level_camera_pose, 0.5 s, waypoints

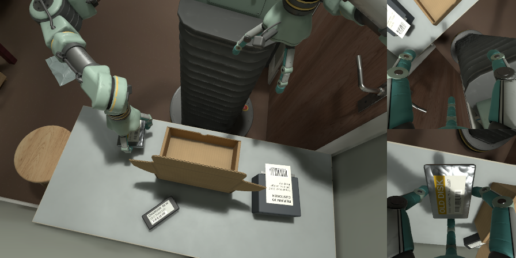R -169 668 261, 0 100 -1, 85 0 -53, 88, tips 0 -56 147, 44 25 147, -43 23 147. L 201 432 366, 0 100 0, -94 0 33, 142, tips 0 82 147, 71 -41 147, -71 -41 147. Base. Camera 1534, 4 92 38, 100 -4 0
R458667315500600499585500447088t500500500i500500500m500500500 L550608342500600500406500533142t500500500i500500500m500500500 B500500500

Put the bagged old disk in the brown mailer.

R476655307500600500600500500073t500514500i481488496m519490497 L550608341500600500406500533142
